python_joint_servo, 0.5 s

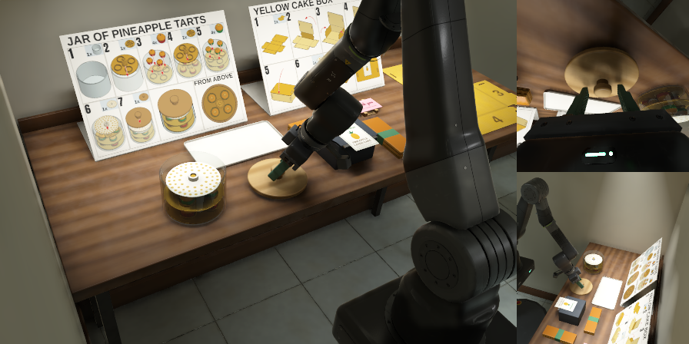R joints 1 39 102 56 20 96, 533 22 45, 43 28 -86, -55 84 0, 54. Torso joints 478. Base. Camera -199 518 739, 67 -40 -63, -48 -87 4
arm.servo_j([0.012, 0.683, 1.786, 0.971, 0.355, 1.682])
arm.gripper.move(0.054)
torso.move(0.478)
base.move(0.000, 0.000, 0.000)

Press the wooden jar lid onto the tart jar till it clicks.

arm.servo_j([0.011, 0.705, 1.776, 1.005, 0.347, 1.650])
arm.gripper.move(0.025)
